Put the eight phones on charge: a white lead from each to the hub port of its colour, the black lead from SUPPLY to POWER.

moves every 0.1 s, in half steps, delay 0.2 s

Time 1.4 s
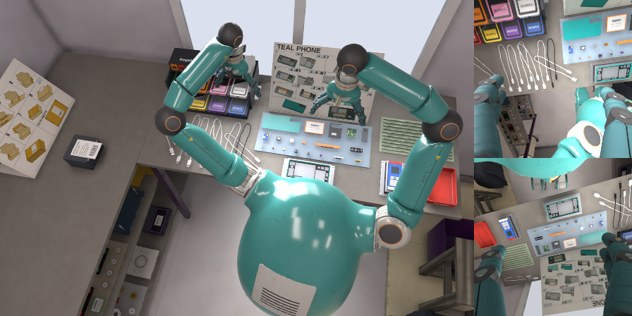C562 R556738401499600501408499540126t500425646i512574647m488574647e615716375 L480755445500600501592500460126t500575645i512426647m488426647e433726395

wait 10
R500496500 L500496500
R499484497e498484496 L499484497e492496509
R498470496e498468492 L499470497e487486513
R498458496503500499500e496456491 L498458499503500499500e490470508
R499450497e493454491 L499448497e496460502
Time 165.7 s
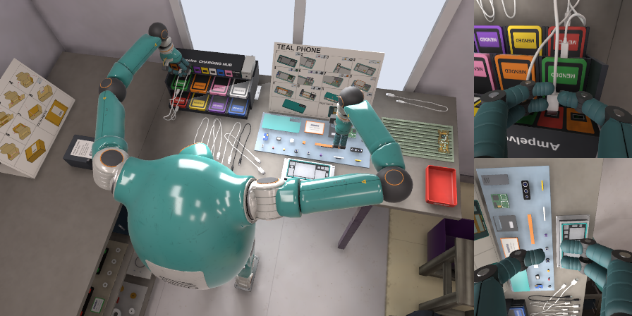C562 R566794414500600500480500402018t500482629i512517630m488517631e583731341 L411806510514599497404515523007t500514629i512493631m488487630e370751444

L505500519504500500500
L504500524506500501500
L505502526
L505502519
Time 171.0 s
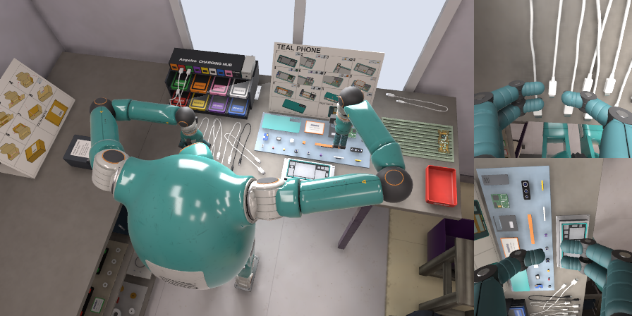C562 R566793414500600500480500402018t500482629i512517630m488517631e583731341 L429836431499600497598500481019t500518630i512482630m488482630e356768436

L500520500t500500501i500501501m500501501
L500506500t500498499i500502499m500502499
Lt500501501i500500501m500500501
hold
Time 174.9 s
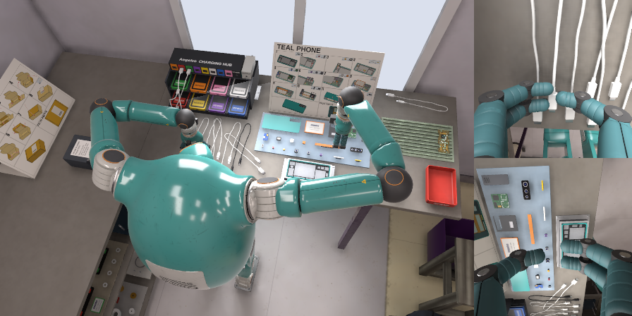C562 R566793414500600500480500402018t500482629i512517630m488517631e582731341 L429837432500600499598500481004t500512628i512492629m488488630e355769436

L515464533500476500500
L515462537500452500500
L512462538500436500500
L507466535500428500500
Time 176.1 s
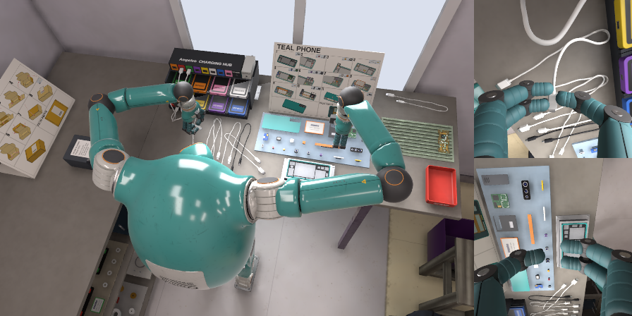C562 R566794414500600500480500402018t500482629i512517630m488517631e582731341 L430820452502600501551498586004t500512628i512492629m488488630e356764438

L482496531502426501500e491498495
L484496530502428501500
L486502531499428502500
L488500535502426501500
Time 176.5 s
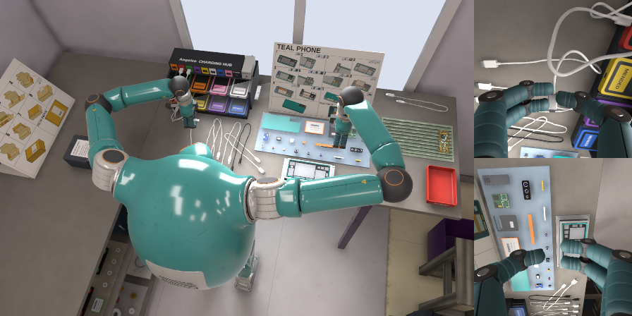C562 R566793414500600500480500402018t500482629i512517630m488517631e582731341 L426819458501600502498498600004t500512628i512492629m488488630e353763437

L493500535502426501500
L496502537502428501500
L500504542501428503500
L504506544501426503500
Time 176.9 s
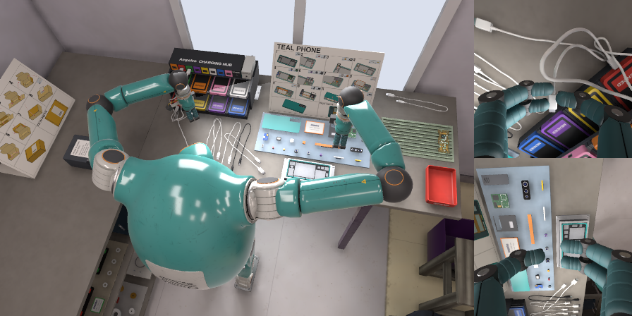C562 R566794414500600500480500402018t500482629i512517630m488517631e583731341 L423819466499600503446497584004t500512628i512492629m488488630e354764437

L507506546502428501500
L508506549502432501500
L509508552501448503500
L510508553500462500500
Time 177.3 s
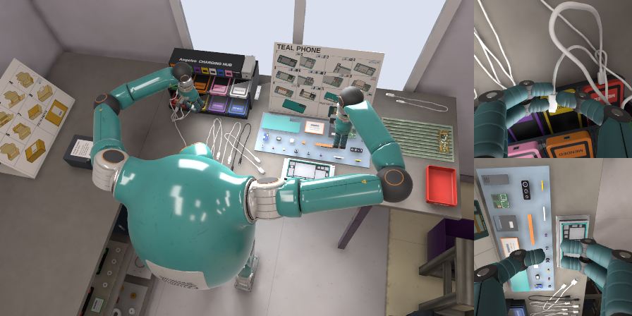C562 R566794414500600500480500402018t500482629i512517630m488517631e583731341 L424820476497600502410496543004t500512628i512492629m488488630e360766439

L511508544500480500500
L508504533
L503502518
hold
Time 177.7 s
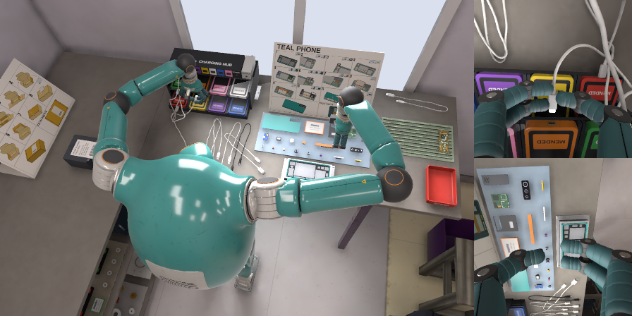C562 R566794414500600500480500402018t500482629i512517630m488517631e583731341 L426822486496600500402496520004t500512628i512492630m488488630e368766441

hold
L500500500
hold
hold
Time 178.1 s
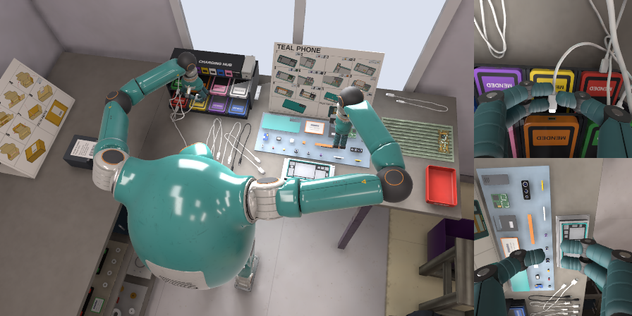C562 R566793414500600500480500402018t500482629i512517630m488517631e583731341 L427822487496600500402496521004t500512628i512492630m488488630e370766442

hold
hold
hold
L500498507499502497500
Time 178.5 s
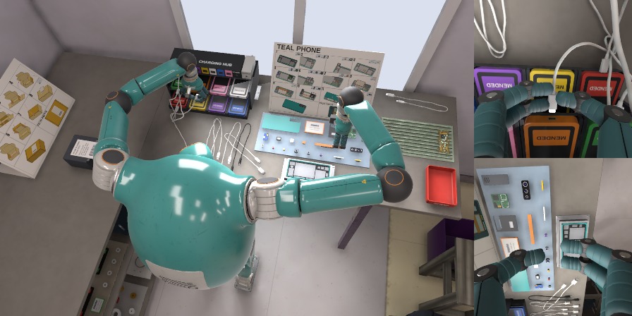C562 R566794414500600500480500402018t500482629i512517630m488517631e583731341 L427822487496600501402496521004t500512628i512492630m488488630e370766442

L501496514500502496500
L503496514
L503498511
L503500511
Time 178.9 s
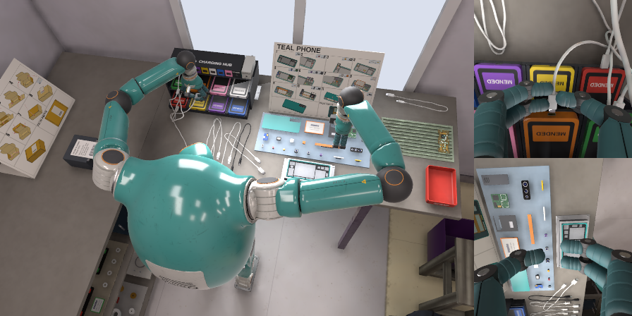C562 R566794414500600500480500402018t500482629i512517630m488517631e583731341 L427822489498600501402498522004t500512628i512492630m488488630e370765442

L502498513
L502498513
L502500515
L503500518
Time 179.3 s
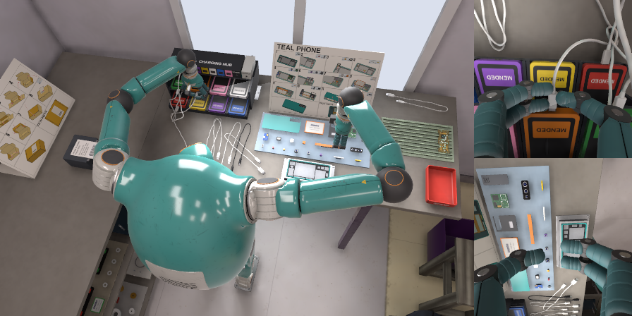C562 R566793414500600500480500402018t500482629i512517630m488517631e583731341 L427821491498600500402498522005t500512628i512492630m488488630e372765442

L503498518
L502498515500500500500
Lt500488493i500510495m500511495
hold
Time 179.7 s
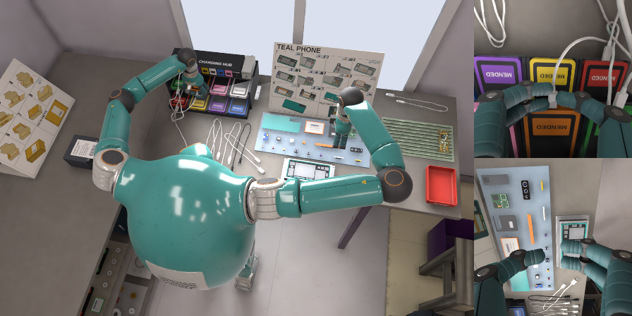C562 R566793414500600500480500402018t500482629i512517630m488517631e583731341 L428821492498600500402498522005t500512628i512492630m488489630e373765443

hold
L500500507t500489493i500508495m500509495
L500502500t500496496i500501497m500503497
L500502500t500504500i500493500m500496500
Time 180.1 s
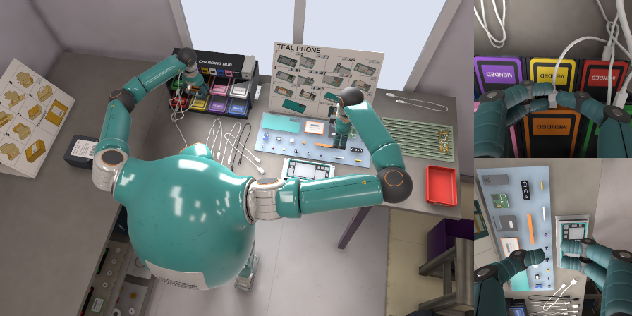C562 R566793414500600500480500402018t500482629i512517630m488517631e583731341 L428821492498600500402498522004t500512629i512492630m488489631e374764443

L499498497t500507500i500490500m500494500
L500484493t500508502i500489502m500493501
L501470482500502500500t500505501i500494501
L506464455500510500500m500498500
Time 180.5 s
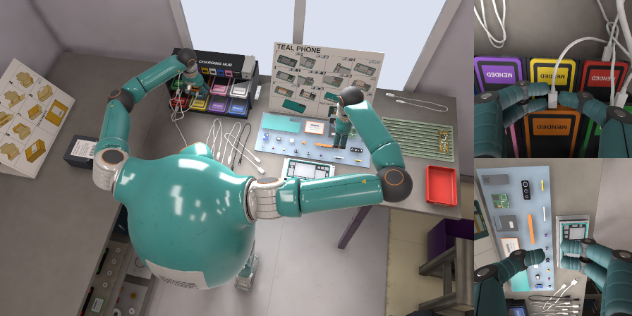C562 R566794414500600500480500402018t500482629i512517630m488517631e583731341 L428821492498600500402498522014t500516629i512486630m488485630e373765442

L510466429500522500500t500499500
L510480420500544500500t500499500
L508492423498564499500
L503500432498572499500
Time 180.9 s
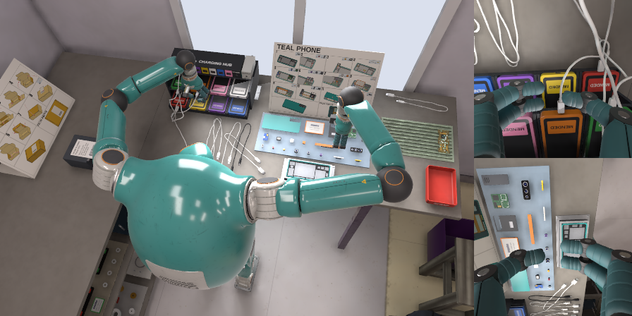C562 R566794414500600500480500402018t500482629i512517630m488517631e583731341 L429813480498600502406498534020t500519630i512482631m488482631e367763442

L499504439499572497500
L496510444499572497500
L494512448498574499500
L491514453498572499500
